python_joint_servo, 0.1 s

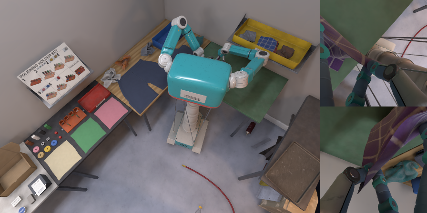R joints 72 42 -81 101 54 -62 14, 520 -105 1000, 43 18 -88, 30 90 33, 0, tips 0 -4 124, 75 0 122, 0 4 127, -75 0 122. L joints 112 24 -120 119 -101 13 11, 284 -25 1013, -10 -45 -89, -30 -84 46, 0, tips 0 -3 122, 83 0 119, 0 -8 128, -85 0 117. Torso joints 578. Base. Camera -792 -85 2350, 40 22 -89, 35 -93 -8
right.servo_j([1.254, 0.734, -1.411, 1.758, 0.951, -1.073, 0.248])
right.gripper.move(0.000)
right.move_thumb(0.000, -0.004, 0.124)
right.move_index(0.075, 0.000, 0.122)
right.move_middle(0.000, 0.004, 0.127)
right.move_ring(-0.075, 0.000, 0.122)
left.servo_j([1.952, 0.420, -2.101, 2.078, -1.759, 0.221, 0.186])
left.gripper.move(0.000)
left.move_thumb(0.000, -0.003, 0.122)
left.move_index(0.083, 0.000, 0.119)
left.move_middle(0.000, -0.008, 0.128)
left.move_ring(-0.085, 0.000, 0.117)
torso.move(0.578)
base.move(0.000, 0.000, 0.000)

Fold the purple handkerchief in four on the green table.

right.servo_j([1.242, 0.757, -1.415, 1.781, 0.941, -1.067, 0.250])
right.move_thumb(0.000, 0.015, 0.112)
right.move_index(0.076, 0.000, 0.121)
right.move_middle(0.000, -0.027, 0.107)
left.servo_j([1.914, 0.410, -2.071, 2.060, -1.794, 0.243, 0.209])
left.move_thumb(0.000, -0.015, 0.113)
left.move_index(0.084, 0.000, 0.118)
left.move_middle(0.000, 0.021, 0.110)
left.move_ring(-0.085, 0.000, 0.118)
torso.move(0.577)
